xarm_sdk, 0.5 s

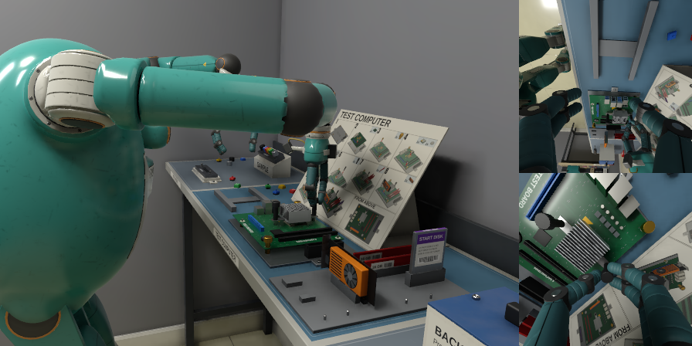R 524 -76 927, 0 0 -100, 68 74 0, 7, tips 0 -13 145, 12 11 146, -12 12 147. L 407 166 1013, 0 -38 -93, 100 0 0, 68, tips 0 43 145, 12 -42 147, -12 -42 147. Base. Camera 45 -966 1223, 35 91 -23, 94 -35 2
right.set_servo_cartesian([523.6, -75.6, 926.7, -180.0, 0.1, 137.5])
right.set_gripper_position(47)
right.move_thumb(0.0, -12.9, 145.4)
right.move_index(11.5, 10.8, 145.8)
right.move_middle(-11.5, 11.7, 146.7)
left.set_servo_cartesian([407.1, 166.1, 1012.5, 180.0, 22.3, 89.8])
left.set_gripper_position(457)
left.move_thumb(0.0, 43.2, 145.3)
left.move_index(11.5, -41.6, 146.6)
left.move_middle(-11.5, -41.8, 146.5)
base.move(0.0, 0.0, 0.0)

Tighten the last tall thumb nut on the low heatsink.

right.set_servo_cartesian([523.3, -73.0, 926.3, -180.0, 0.1, 93.4])
right.set_gripper_position(0)
right.move_thumb(0.0, 8.9, 133.6)
right.move_index(11.5, -4.5, 139.1)
right.move_middle(-11.5, -5.6, 138.6)
left.set_servo_cartesian([407.1, 166.2, 1012.6, 180.0, 22.3, 89.8])
left.set_gripper_position(460)
left.move_thumb(0.0, 43.4, 145.3)
left.move_middle(-11.5, -42.6, 146.5)
